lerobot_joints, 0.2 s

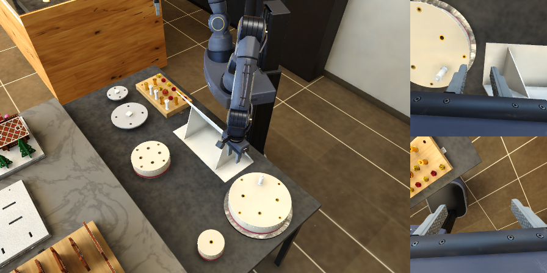R joints 23 5 1 93 -19 75 -18, 375 -422 393, 0 0 -100, 0 -100 0, 110. L joints 57 16 -13 100 -5 46 -42, 203 589 225, 0 0 -100, 41 -91 0, 39. Torso joints 587. Base. Camera 499 1327 1235, -15 -65 -75, -97 23 0
{"right_j1.pos": 23.3, "right_j2.pos": 5.3, "right_j3.pos": 1.1, "right_j4.pos": 93.1, "right_j5.pos": -19.4, "right_j6.pos": 74.6, "right_j7.pos": -18.2, "right_grip.pos": 100, "left_j1.pos": 56.7, "left_j2.pos": 15.8, "left_j3.pos": -13.1, "left_j4.pos": 100.3, "left_j5.pos": -4.9, "left_j6.pos": 45.6, "left_j7.pos": -41.5, "left_grip.pos": 36, "t1.pos": 586.5, "forward.pos": 0.0, "left.pos": 0.0, "turn_left.pos": 0.0}

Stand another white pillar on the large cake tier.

{"right_j1.pos": 23.4, "right_j2.pos": 5.4, "right_j3.pos": 1.1, "right_j4.pos": 93.1, "right_j5.pos": -19.3, "right_j6.pos": 74.6, "right_j7.pos": -18.3, "right_grip.pos": 100, "left_j1.pos": 48.5, "left_j2.pos": 14.7, "left_j3.pos": -12.4, "left_j4.pos": 102.4, "left_j5.pos": -9.0, "left_j6.pos": 46.1, "left_j7.pos": -30.5, "left_grip.pos": 36, "t1.pos": 586.5, "forward.pos": -0.1, "left.pos": 0.0, "turn_left.pos": 0.0}
